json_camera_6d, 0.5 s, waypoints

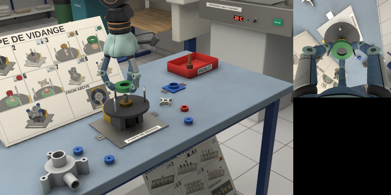R -60 -37 941, 6 90 44, -37 43 -82, 51, tips 0 -33 146, 29 17 146, -29 17 146. Base. Camera 514, -5 -90 -44
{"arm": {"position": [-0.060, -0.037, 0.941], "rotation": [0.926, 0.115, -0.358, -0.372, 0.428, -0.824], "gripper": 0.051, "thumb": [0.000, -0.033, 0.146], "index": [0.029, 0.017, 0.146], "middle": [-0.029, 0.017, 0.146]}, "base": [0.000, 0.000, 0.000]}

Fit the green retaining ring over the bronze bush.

{"arm": {"position": [-0.060, -0.029, 0.946], "rotation": [0.927, 0.121, -0.356, -0.372, 0.425, -0.825], "gripper": 0.036, "thumb": [0.000, -0.025, 0.144], "index": [0.019, 0.011, 0.143], "middle": [-0.018, 0.010, 0.143]}, "base": [0.000, 0.000, 0.000]}
